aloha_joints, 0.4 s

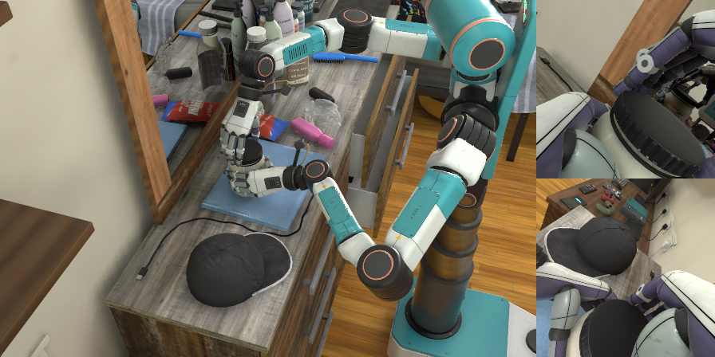R joints 101 -3 -90 57 110 -59 -25, 567 217 1036, 0 -1 -100, 15 99 -1, 81, tips 15 2 123, 21 99 120, 4 98 123, -13 93 119, -28 93 103. L joints 34 61 -48 126 -10 -57 157, 576 219 976, 76 -58 -29, -60 -80 0, 89, tips 14 7 122, 21 -100 120, 4 -94 123, -12 -95 120, -28 -93 103. Torso joints 370. Camera 98 1247 1995, 27 -68 -69, -94 -33 -5
[0.590, 1.072, -0.834, 2.196, -0.178, -0.986, 2.734, 0.96, 0.014, 0.007, 0.122, 0.021, -0.100, 0.120, 0.004, -0.094, 0.123, -0.012, -0.095, 0.120, -0.028, -0.093, 0.103, 1.769, -0.051, -1.576, 1.000, 1.927, -1.031, -0.431, 0.87, 0.015, 0.002, 0.123, 0.021, 0.099, 0.120, 0.004, 0.098, 0.123, -0.013, 0.093, 0.119, -0.028, 0.093, 0.103, 0.370]

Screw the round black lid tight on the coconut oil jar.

[0.588, 1.040, -0.834, 2.202, -0.201, -1.054, 2.734, 0.79, 0.013, -0.027, 0.121, 0.021, -0.084, 0.123, 0.003, -0.074, 0.122, -0.012, -0.084, 0.121, -0.028, -0.093, 0.103, 1.955, -0.040, -1.822, 1.274, 1.565, -0.874, 0.656, 0.72, 0.018, 0.047, 0.113, 0.020, 0.076, 0.123, 0.005, 0.081, 0.123, -0.012, 0.089, 0.120, -0.028, 0.094, 0.102, 0.371]
